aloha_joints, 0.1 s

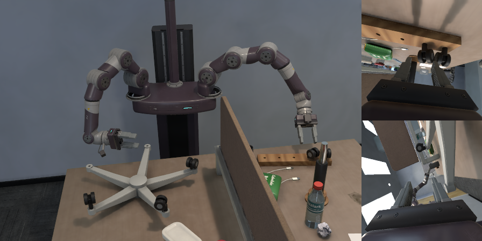R joints 35 36 60 70 -111 -95 -65, 398 -173 142, 24 97 0, -20 5 -98, 50. L joints 71 53 12 82 -102 -47 45, 378 630 101, 76 0 -65, 0 100 1, 52. Torso joints 647. Base. Camera 2008 120 1146, -87 -4 -49, -2 100 -5
[1.246, 0.917, 0.212, 1.424, -1.782, -0.829, 0.782, 0.56, 0.618, 0.637, 1.044, 1.213, -1.934, -1.662, -1.129, 0.53, 0.647, 0.000, 0.000, 0.000]

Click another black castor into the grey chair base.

[1.212, 0.946, 0.225, 1.403, -1.720, -0.795, 0.762, 0.56, 0.591, 0.796, 1.001, 1.087, -1.969, -1.673, -1.122, 0.53, 0.647, 0.000, 0.000, 0.000]
